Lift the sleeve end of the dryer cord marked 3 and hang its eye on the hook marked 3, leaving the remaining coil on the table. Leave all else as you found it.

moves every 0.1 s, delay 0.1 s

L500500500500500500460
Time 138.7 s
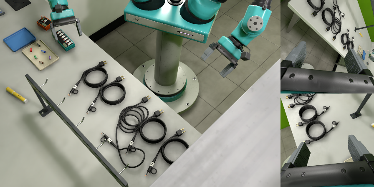C556 R423724471527561425409490459094 L569715423436561453423445533094

L494502497500503500460
L484505491499507499460
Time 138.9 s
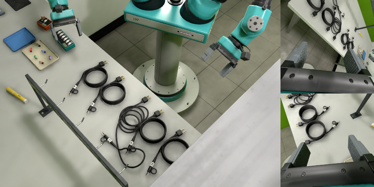C556 R423724471527561425409490459094 L568715423435561454424445534080

L474508486498511499460
L467510482497514499465
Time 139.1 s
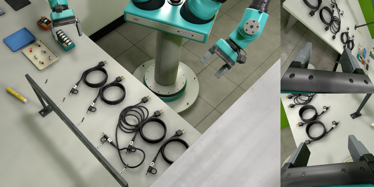C556 R423724471527561425409490459094 L563717420432561459426446541062

L464512480496516499500
L463512479495516499500
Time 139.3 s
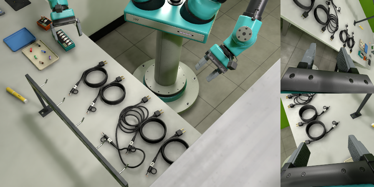C556 R423724471527561425409490459094 L555720415428561466432448551044

L463512479495516499500
L461513478495516498500
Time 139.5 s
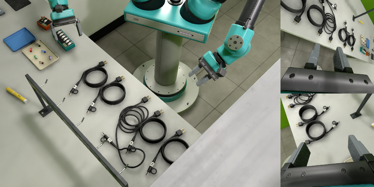C556 R423724471527561425409490459094 L547722410425560472438451561036

L460513478494516498500
L460512478494516499500
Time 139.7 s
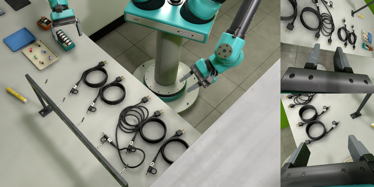C556 R423724471527561425409490459094 L538725406423560479445454570036

L461513477494515499500
L461513477493515499500
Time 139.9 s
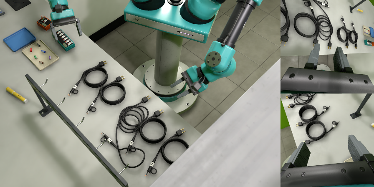C556 R423724471527561425409490459094 L529728400421560486454458578036

L461513477493514499500
L460514477492514498500
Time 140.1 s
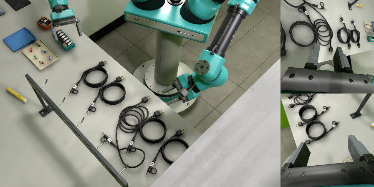C556 R423724471527561425409490459094 L521731395421560492463463585036

L461515477492514498500
L461515477492513499500
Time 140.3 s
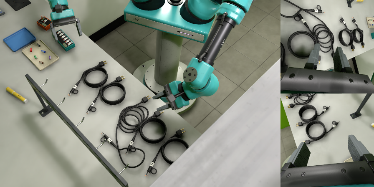C556 R423724471527561425409490459094 L512734390421561497472468591036

L462517477491513499500
L462518477491513498500
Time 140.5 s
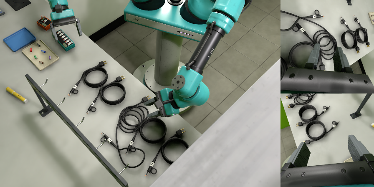C556 R423724471527561425409490459094 L504737385422562501481475595036

L462519477491512498500
L462519477490511498500
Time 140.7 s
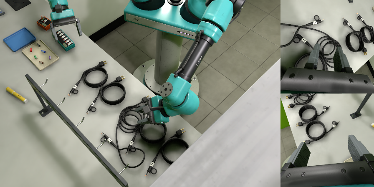C556 R423724471527561425409490459094 L495741380423564504490481598036

L464519478490510499500
L465519478490509499500
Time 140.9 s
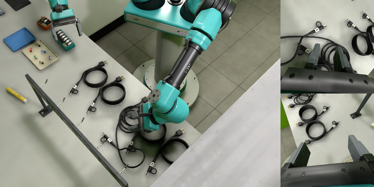C556 R423724471527561425409490459094 L489745377424565506496487599036

L470516481491507499500
L476513485492506499500
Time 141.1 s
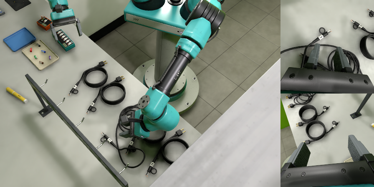C556 R423724471527561425409490459094 L480749371426566506504495600036

L486508490495503500500
L493503496498501500500
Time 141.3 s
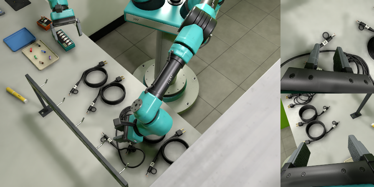C556 R423724471527561425409490459094 L477751369426567506507499600036

hold
hold
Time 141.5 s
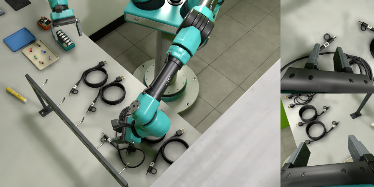C556 R423724471527561425409490459094 L476751369426567506507500600036

L499502500
L491509499500501500500
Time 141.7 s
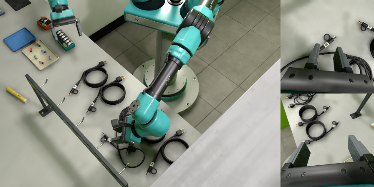C556 R423724471527561425409490459094 L476752369426567505507500600036

L483517498500502500500
L481520499500502500500
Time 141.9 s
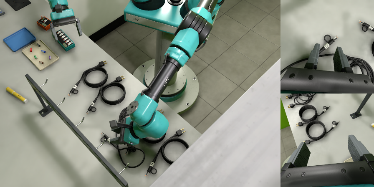C556 R423724471527561425409490459094 L473755368426567507509500600036

L486517500500502500500
L490514500
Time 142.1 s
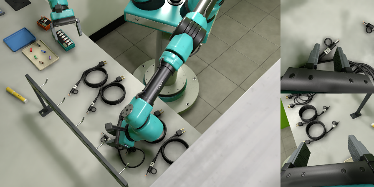C556 R423724471527561425409490459094 L469759368426567508510500599036

L493511500
L496507500
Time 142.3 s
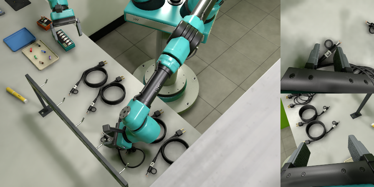C556 R423724471527561425409490459094 L468761368426567508511499599036

hold
hold
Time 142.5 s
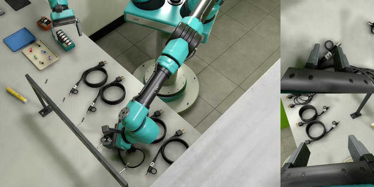C556 R423724471527561425409490459094 L467762368426567508511500599036

L500500500500500500464
hold
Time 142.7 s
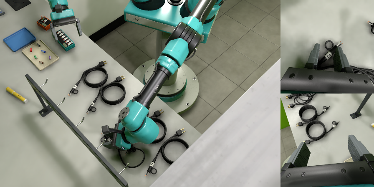C556 R423724471527561425409490459094 L467762368426567508511500599032

hold
hold
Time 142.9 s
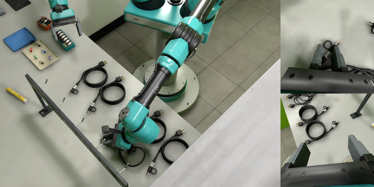C556 R423724471527561425409490459094 L467762368426567508511500599016

hold
hold
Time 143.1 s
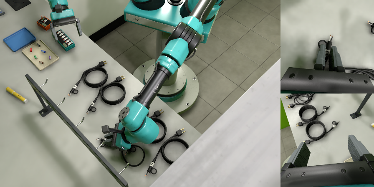C556 R423724471527561425409490459094 L467762368426567508511500599012

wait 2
L499489500500498501500
L499476500500497502500
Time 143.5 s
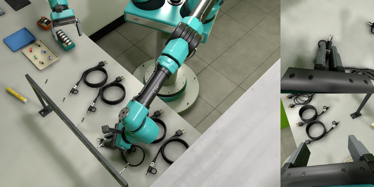C556 R423724471527561425409490459094 L467762368426567508510500599012

L499466501500495503500
L499464502500492504500
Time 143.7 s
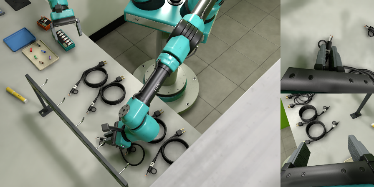C556 R423724471527561425409490459094 L467755368425566506507500600012

L498461505500491505500
L497461508500491505500
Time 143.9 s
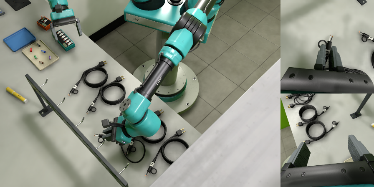C556 R423724471527561425409490459094 L467749368423564502503500600012

L496461510500491505500
L496459511500490506500
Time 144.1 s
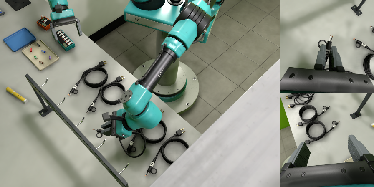C556 R423724471527561425409490459094 L466739371420560495494500600012

L497459511500490506500
L497461510499490506500
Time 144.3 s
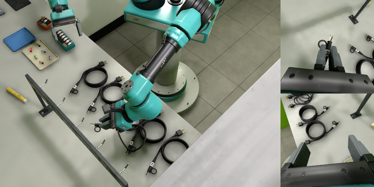C556 R423724471527561425409490459094 L465730373418556489486500599012

L496460510499490506500
L496461510499490505500
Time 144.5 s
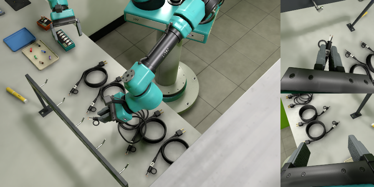C556 R423724471527561425409490459094 L465721375417552482479500598012

L494463508498490506500
L491467505498491506500
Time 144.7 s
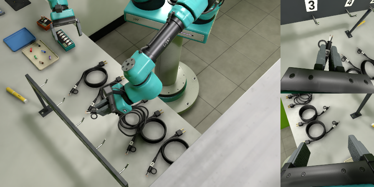C556 R423724471527561425409490459094 L464713377416549475471500596012

L489474501498492505500
L488480499498494505500
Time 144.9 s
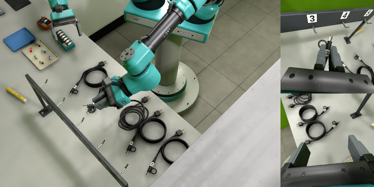C556 R423724471527561425409490459094 L462706378416544469465500594012

L492489498
L498496499499499501500
